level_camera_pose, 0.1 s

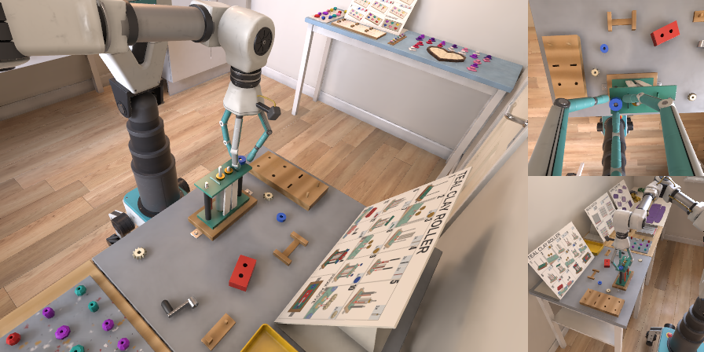R -11 482 557, 0 100 0, -95 0 -32, 31, tips 0 -22 199, 19 11 199, -19 11 199. Base. Camera 637, 7 69 72, 100 -10 0
R497621389500600500405500468031t500500500i500500500m500500500 B500500500

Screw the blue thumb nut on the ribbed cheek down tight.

R497621389500600500405500468025t500504500i496498500m504497500
